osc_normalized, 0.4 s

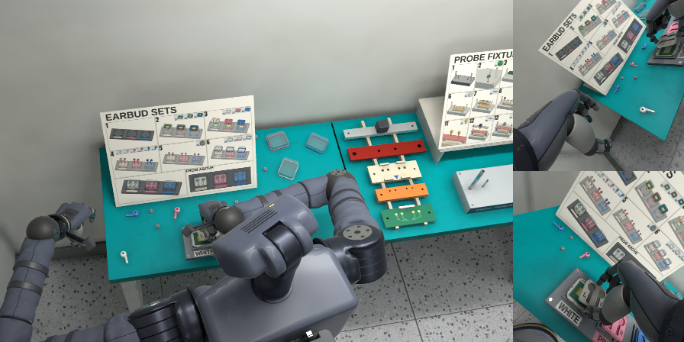R 405 -6 57, -9 6 -99, 100 -4 -9, 28, tips 15 16 124, 15 74 125, 6 44 67, -10 41 60, -21 40 54. L 482 310 127, 0 -1 -100, -74 67 -1, 40, tips 15 -9 124, 15 -85 125, 6 -43 74, -10 -40 66, -21 -39 60. Base. Camera -299 273 1659, 44 -26 -86, -39 -92 7

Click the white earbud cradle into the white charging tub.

[-0.014, 0.094, -0.034, 0.011, -0.001, -0.229, 0.72, 0.000, 0.000, 0.000, 0.000, 0.000, 0.000, 0.000, 0.000, 0.000, 0.000, 0.000, 0.000, 0.000, 0.000, 0.000, 0.000, 0.000, 0.000, 0.000, 0.000, 0.000, 0.16, 0.000, 0.000, 0.000, 0.000, 0.000, 0.000, 0.000, 0.000, 0.000, 0.000, 0.000, 0.000, 0.000, 0.000, 0.000, 0.000, 0.000, 0.000]
